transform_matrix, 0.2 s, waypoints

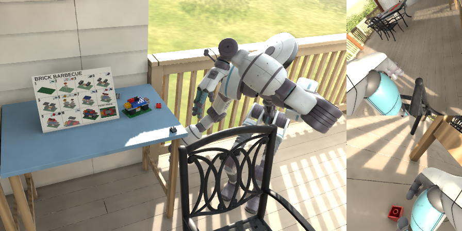R 194 -514 40, 0 0 -100, 92 40 0, 28, tips 24 25 134, 24 92 135, 9 55 92. L 683 -128 1128, 0 0 -100, -100 0 0, 119, tips 21 14 152, 30 -130 154, 6 -130 154. Base. Camera 1707 310 1803, -72 -41 -56, -53 84 7
right matrix: -0.402 0.915 0.002 0.194 0.916 0.402 -0.001 -0.514 -0.002 0.002 -1.000 0.040; gripper: 0.028; thumb: 0.024 0.025 0.134; index: 0.024 0.092 0.135; middle: 0.009 0.055 0.092
left matrix: 0.001 -1.000 0.000 0.683 -1.000 -0.001 0.001 -0.128 -0.001 0.000 -1.000 1.128; gripper: 0.119; thumb: 0.021 0.014 0.152; index: 0.030 -0.130 0.154; middle: 0.006 -0.130 0.154
base: 0.000 0.000 0.000

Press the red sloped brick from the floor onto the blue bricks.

right matrix: -0.402 0.916 0.002 0.194 0.916 0.402 -0.001 -0.514 -0.002 0.001 -1.000 0.023; index: 0.025 0.091 0.135
